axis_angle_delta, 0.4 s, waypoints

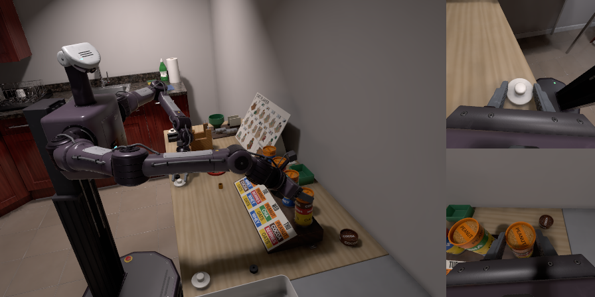R 824 -251 169, 71 30 -64, 39 -92 0, 55. L 339 89 28, -10 -76 -64, -99 13 0, 48. Base. Camera 627 -1014 735, -6 89 -45, 100 3 -7

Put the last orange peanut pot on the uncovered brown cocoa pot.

right position: 0.0 0.0 0.0; gripper: 7.1
left position: 0.0 0.0 0.1; rotation: -0.04 -1.00 -0.01 0.1; gripper: 1.5
base: 0.0 0.0 0.0
